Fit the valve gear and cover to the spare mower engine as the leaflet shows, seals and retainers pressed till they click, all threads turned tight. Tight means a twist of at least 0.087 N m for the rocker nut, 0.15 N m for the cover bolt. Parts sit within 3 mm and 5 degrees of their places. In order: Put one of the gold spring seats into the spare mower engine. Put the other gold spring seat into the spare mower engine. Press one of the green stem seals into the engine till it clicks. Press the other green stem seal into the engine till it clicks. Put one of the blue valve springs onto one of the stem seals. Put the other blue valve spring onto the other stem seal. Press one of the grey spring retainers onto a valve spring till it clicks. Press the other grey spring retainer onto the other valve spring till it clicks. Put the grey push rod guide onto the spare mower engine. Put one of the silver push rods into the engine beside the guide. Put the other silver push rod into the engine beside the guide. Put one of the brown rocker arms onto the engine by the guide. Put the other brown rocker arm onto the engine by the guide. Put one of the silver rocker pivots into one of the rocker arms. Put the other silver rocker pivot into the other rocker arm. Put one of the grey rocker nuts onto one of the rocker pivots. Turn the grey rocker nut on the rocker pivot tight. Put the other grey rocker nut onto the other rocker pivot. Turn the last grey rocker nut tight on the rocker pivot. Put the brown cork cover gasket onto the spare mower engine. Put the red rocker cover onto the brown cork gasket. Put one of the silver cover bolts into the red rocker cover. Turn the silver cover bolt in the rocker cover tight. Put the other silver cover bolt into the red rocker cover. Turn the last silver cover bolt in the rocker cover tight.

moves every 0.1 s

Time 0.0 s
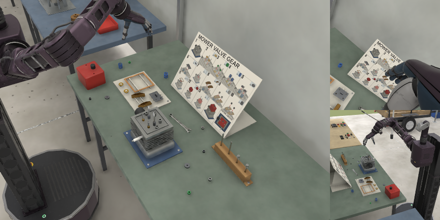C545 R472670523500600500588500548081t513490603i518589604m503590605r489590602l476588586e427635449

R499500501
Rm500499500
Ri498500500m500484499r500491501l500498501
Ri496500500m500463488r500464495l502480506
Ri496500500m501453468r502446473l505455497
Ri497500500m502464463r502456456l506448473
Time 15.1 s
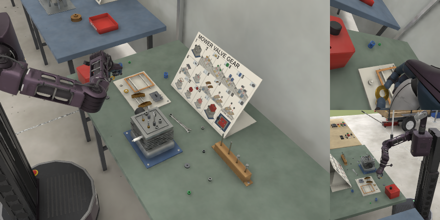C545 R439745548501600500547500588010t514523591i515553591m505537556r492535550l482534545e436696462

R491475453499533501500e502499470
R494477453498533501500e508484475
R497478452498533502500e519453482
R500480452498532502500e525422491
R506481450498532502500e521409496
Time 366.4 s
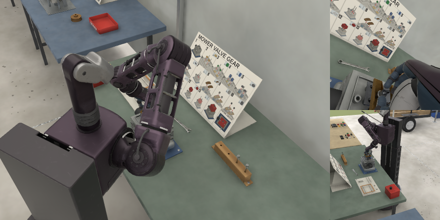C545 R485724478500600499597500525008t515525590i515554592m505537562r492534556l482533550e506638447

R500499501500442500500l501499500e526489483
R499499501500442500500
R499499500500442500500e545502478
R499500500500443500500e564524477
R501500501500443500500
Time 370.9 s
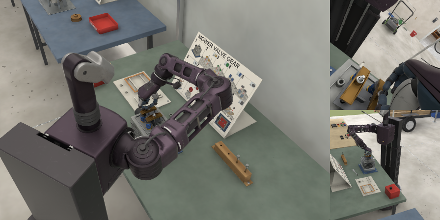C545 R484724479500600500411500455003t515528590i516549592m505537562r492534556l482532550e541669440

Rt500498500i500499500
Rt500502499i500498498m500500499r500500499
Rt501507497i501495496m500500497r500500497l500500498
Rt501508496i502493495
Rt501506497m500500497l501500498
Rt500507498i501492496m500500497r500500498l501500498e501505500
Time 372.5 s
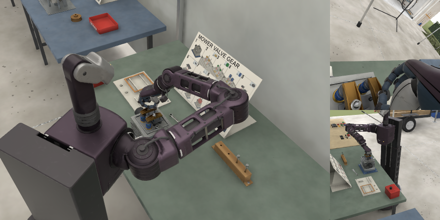C545 R485724480502600500409501542002t515529590i517547592m506538553r492534548l482534543e552668426

R501500499500545501500e496466492
R500500499500542500500r500501499l500501499
R500500498500543500500
R500500498501549500500
R500500498501554500500e486502522
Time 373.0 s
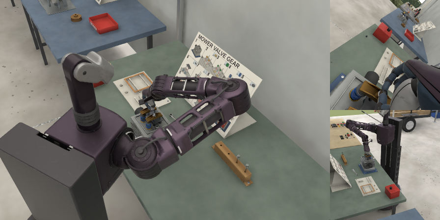C545 R485724480501600499463501593001t515529590i517547592m506538553r492535547l482535542e550660426

R500499498501557500500r499501500e471485531
R499499498501557500500e453463535
R499499498501557499500e435449535
R499500498500557498500e425446529
R499499498500557498500e420451521
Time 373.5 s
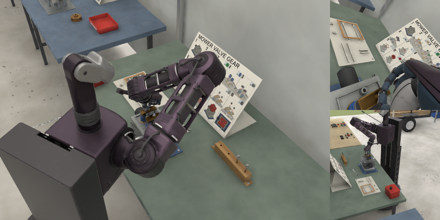C545 R485725479499600500546500589001t515529590i517547592m506538553r491536547l482535542e527644441

R499499498501558499500
R499499498501557499500e458497516
R499499498500557500500e465502514
R499499498499557500500e461497510
R498499498500558499500e461496507
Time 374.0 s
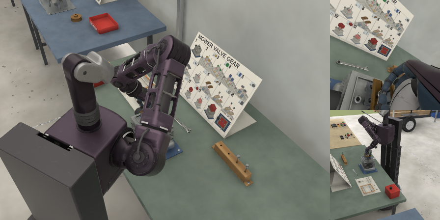C545 R485725478500600500599500512002t515528590i517546592m506538553r491536547l482535542e503638448

R498499499500556499500e465499505
R498499499501548500500t500505498i500495497e473500504
R498499500501528500500t500501500i500499500
Rt500498500i500502500
R499499499500501500500t500496500i500504499
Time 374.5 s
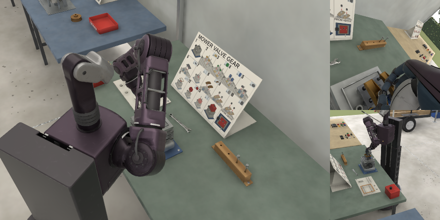C545 R485724478501600500581499442003t515527590i516548593m506538553r491536547l482535542e492638449

Rt500494501i500507499m500500502r500500501l500499501
Rt500496500i499507499m500499505r500499504l501498502
Rt500499500i499504500m500498506r500499503l500499503
Rt500502499m500499506r500499505l501498504
R500500500500492500500t500502500m500500505r500499504l500499505
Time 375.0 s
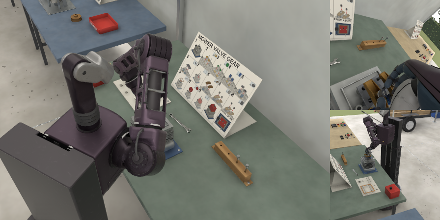C545 R485724478501600500581499442010t515523590i515555591m506536559r491535551l482533545e492638449

R501501499499472500500r500499504e513499498
R501500499499453500500i499500500r500500502e526500496
R501500500500444500500r500500502e535502495
R501499501500442500500r500500501l501500501e539504493
R500500501500442500500e540504491
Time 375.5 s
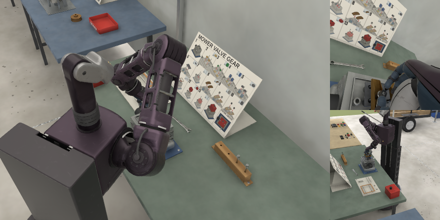C545 R485724478501600500599499510009t515525590i515555591m506536562r491534555l482533549e504638447

R499500501500443500500e529492484
R499500501500443500500
R499499501500443500500
R499499500500442500500e560517477
R500500501500442500500e566527474
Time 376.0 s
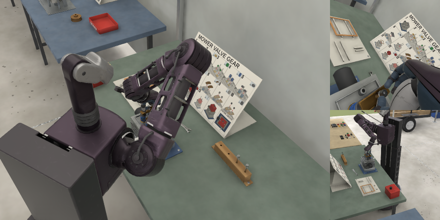C545 R485724479501600500546500589009t515525590i515555591m506536562r491534556l482533550e523638439

R501500502500443500500
R500500502499442500500
R498500501499442500500e518493474
R498500501499449501500
R499499502500465501500
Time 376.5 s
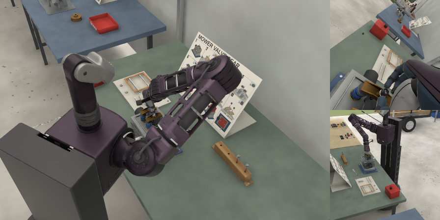C545 R485725479502600499454501589009t515525590i515555591m506536562r491534556l482533550e538640427

R499498502500480501500
R500499501500487500500e484485502
R499500500500488500500e491493502
R499500502501489500500e512512499
R498500502501488500500e531531496
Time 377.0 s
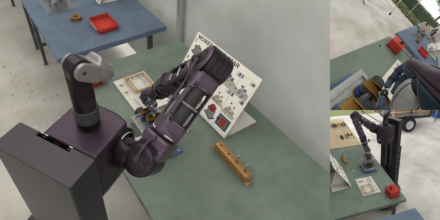C545 R485724480501600500432500573009t515525590i515555591m506536562r491534556l482533550e534635427

R499500500500487500500
R500500499499487500500
R499500500499484500500e525540497
R497500500500471499500e525556501
R498500500500457499500
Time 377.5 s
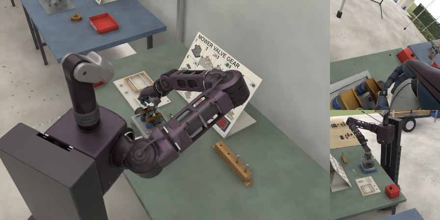C545 R484724480501600500414501551009t515525590i515555591m506536562r491534556l482533550e548656426

R499500499499447500500
R498500499499446501500e488534527
R497500499500461501500
R497500500500482500500
hold
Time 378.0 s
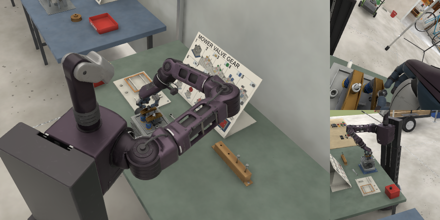C545 R484724480500600500401500485009t515525590i515555591m506536562r491534556l482533550e546671434

hold
hold
R499500500500478499500
R498500499500460499500e478498523
R497500500500465500500
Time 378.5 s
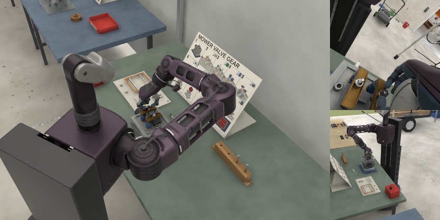C545 R485725479501600500408501460009t515525590i515555591m506536562r491534556l482533550e542672439

hold
R499499499
hold
hold
hold
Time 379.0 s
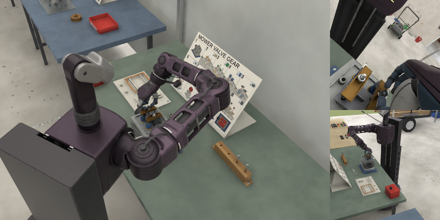C545 R484724479500600500415500448009t515525590i515555591m506536562r491534556l482533550e540671441

R498500500500503500500
R498500500500506500500t500504500i501495500
R498500500500506500500
hold
Rt500497500i500495500
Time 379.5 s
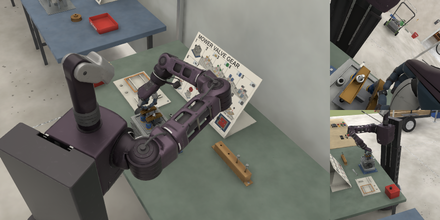C545 R484724479500600500412500453004t515528591i515550591m506536562r491534556l482533550e541671440

Rt500497500i500495500
Ri500495500
Rt500500499i500499499
Rt501504498i501497497m500500499r500500499l500500499
Rt501508497i502494496m500500497r500500497l500500498
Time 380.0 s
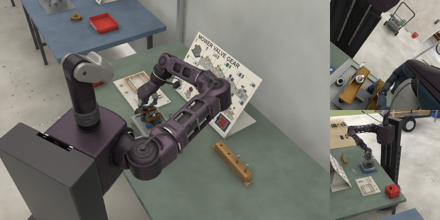C545 R484724479500600500412500453004t515526590i516547591m506536562r491534555l482533550e541671440

Rt501508497
R500499500500503500500t500507497i501492496m500500497l501500498
R500500500500521500500t500507497m500500497r500500498l501501498e511492487
R500500500500541500500i500491496r500500498
R500500501501554500500m500500497r500500498l500500498e522479469
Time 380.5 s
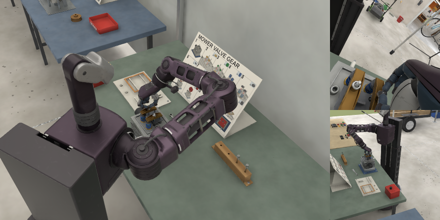C545 R484725480501600500403501477001t515528590i516547591m506537557r492534552l483533547e544669436

R501500500501557500500t501507497r500500498l500500498
R501500500501553501500e505459476
R500500500500550501500m500500498r500500498l500501498
R500500500500540501500
R499500499500527500500
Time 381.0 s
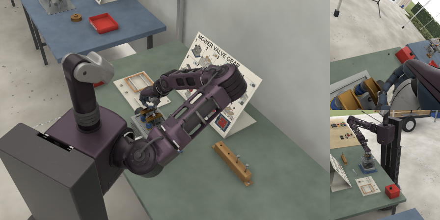C545 R485725480500600500421500562002t515528590i516546592m506537554r492534549l482534544e544648426

R499500499500517500500i502492494m500501499r500501499l500501499
R499500497499513500500e480476501
R499500497499513500500e502500497
R499500498500513500500
R500499499501513500500r500501499
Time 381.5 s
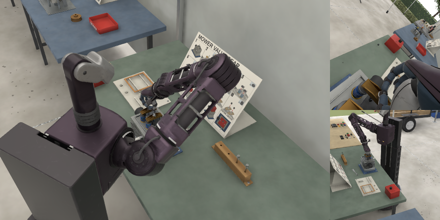C545 R485725480500600499438500578002t514528589i518546591m506538553r492535548l482535543e538639426

R499499499501513499500e517521497
R499499500500515499500e518525498
R499500499500528500500
R500500499500544500500
R500499499501554500500
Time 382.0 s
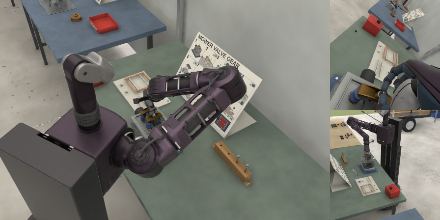C545 R485725480500600499472501596002t514528589i518547591m506538553r492535547l482535543e544650427

R499499499501556500500e472497531
R498499498501557499500t503507498i500491495r500501499e452476534
R498499498500558499500e435462532
R498499498500558499500e427460525
R498499499501557499500t504507497i496492494e435474520
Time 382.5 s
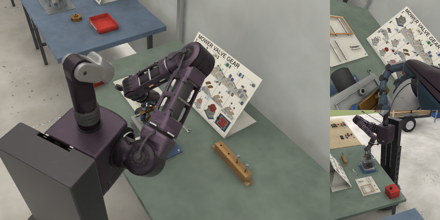C545 R485725479499600500569501572000t514529590i522544591m506538553r492536547l482535543e522640441

R498499499501557499500
R500499498500557499500t503508497i497490494e465504517
R501499496499557500500t500508497i499492496e465502513
R500499494499554500500e464498508
R498499494500537500500t498502499i500498498m500500502r500499501l500500501e475498504
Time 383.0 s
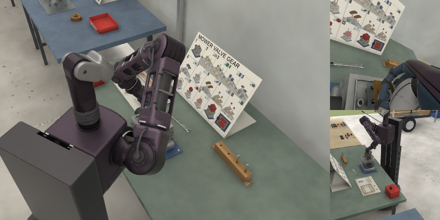C545 R485724480500600500599500488000t517533589i518542590m506538553r492536547l482535543e501638448

R498499495500517500500t497495502i498506500m500500505r500499503l500499503
Rt498490502i498513501m500499509r500499505l501498506
Rt498490503i498515502m500499507r500499504l500499504
Rt499493501i497516503
Rt500497500i497509502m499500502r500500502l500500501
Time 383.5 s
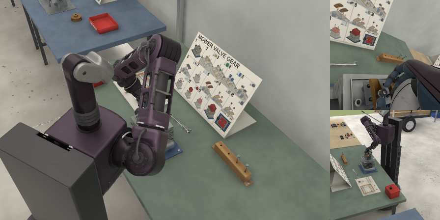C545 R484724479500600500598500480011t514523591i515556591m506536561r492534552l482533548e499638448

Ri499502500l500500501
R500501501500498500500i500498500l500500501
R500501500500481500500r500500502l500500501e512501498
R501500500499460500500e527503496
R501500500499447500500r500499502l501499501e538506493
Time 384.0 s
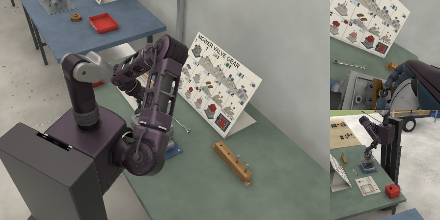C545 R485724479500600499599500514013t515522591i514557592m505536563r492535554l482533549e503638448

R501499501500444500500e529494486
R500500501501444500500
R499499500501445500500
R498499499500463500500
R499499500500483500500
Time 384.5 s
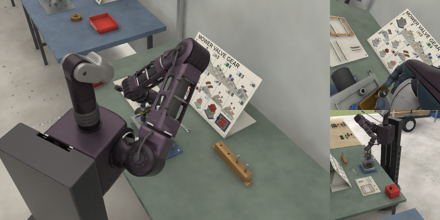C545 R485724479500600500560500580013t515522591i514557592m505536563r492534555l482532550e518636440

R499500501
hold
hold
hold
R500500499500504500500
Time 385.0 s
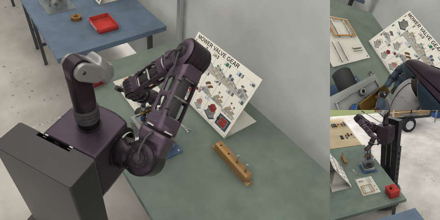C545 R485724479500600500558500582013t515522591i514557592m505536563r492534555l482532550e519636440

R499500499500521500500
R499500499500537500500e473500513
R498500499500532500500
hold
R499500499
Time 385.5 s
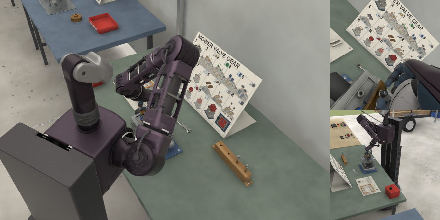C545 R485725479500600500584500555013t515522591i514557592m505536563r492534555l482532550e511636444

Rt500505500i501495500
hold
Ri501495500
Ri500495500
Ri500495500
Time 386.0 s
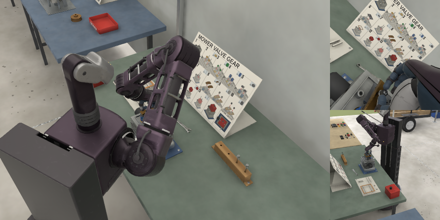C545 R485725479500600500583500555004t515527591i515551592m505536563r492534555l482532550e511637444

Rt500501500i500495500
Rt500502500i501494500
Rt500503500i500499500
Rt500500499i500498499
Rt501508495i502491494m500500499r500500499l500501499
Rt502516490i504483488m501500497r500500497l500500498
Rt503521486i505479483
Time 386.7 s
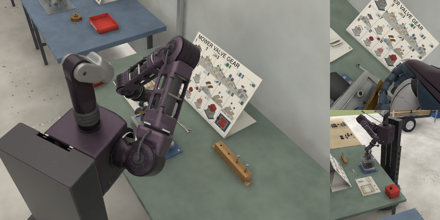C545 R485725479500600500583500555000t515529590i517547592m505536561r492534554l482533549e511637444

R498499500500502500500m500500497l501500498
R499499499500514500500t504522486i505479483m500500497r500500498l501500498e501509507
R499499499500526500500r500500498
R499500499500532500500m500500497r500500498l500500498e485506510
R498500499500532500500e477498506
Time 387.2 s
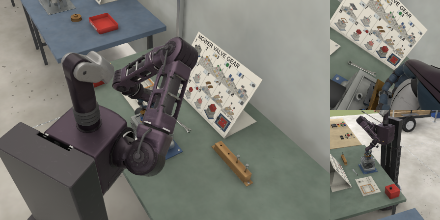C545 R485725479500600500595500530000t513529590i515547593m505536557r492534551l483533546e509639447

R498500499500530500500m500500497r499500498l500500498e477496504
R498500499500527500500e480497503
R498500499500525500500e483498503
R498500499501524500500m500501499r500501498l500501499e485499503
R498500499501522500500e487499502
